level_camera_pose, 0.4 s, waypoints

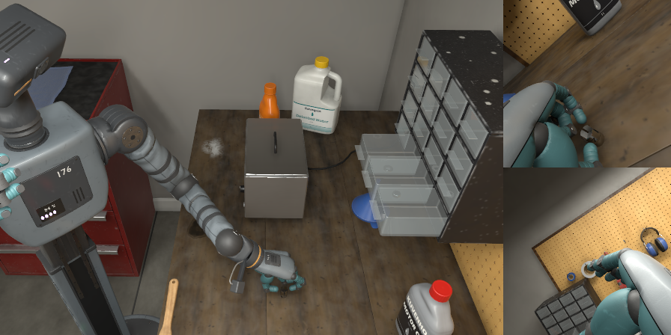R -301 313 347, 57 10 82, 77 -41 -49, 96, tips 15 -12 123, 21 106 124, 4 106 125, -13 107 122, -28 104 102. L 85 951 585, 17 99 0, -98 17 1, 15, tips 17 -25 106, 17 -67 108, 6 -43 74, -10 -41 66, -22 -39 60. Camera 968, 0 67 74, 100 0 0
R425578337557510582577459451096t500500500i500500500m500500500r500500500l500500500 L521738396517599500402517501015t500500500i500500500m500500500r500500500l500500500

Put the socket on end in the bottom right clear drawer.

L521740396517599500401517501007t501497500i500507500m500500499
